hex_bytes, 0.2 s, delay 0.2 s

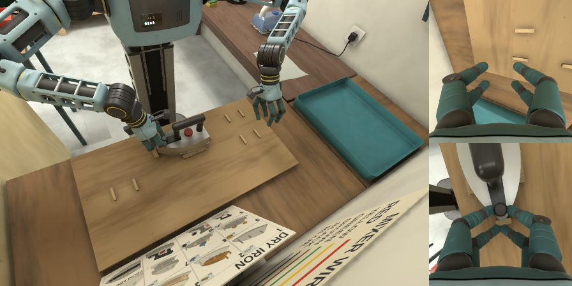R -114 622 398, 32 94 10, 31 0 -95, 16, tips 19 -16 130, 19 16 130, -19 6 127, -19 -7 127. L 268 572 498, 21 90 -37, -45 43 79, 40, tips 19 28 131, 19 -28 131, -19 -28 131, -19 28 131. Base. Camera 1507, 11 83 54, 99 -13 0

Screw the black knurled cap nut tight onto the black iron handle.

8167B6808689808BCEFD6800800800800800800800800800800800800800800800800800800A35800800800800800800800800800800800800800800800
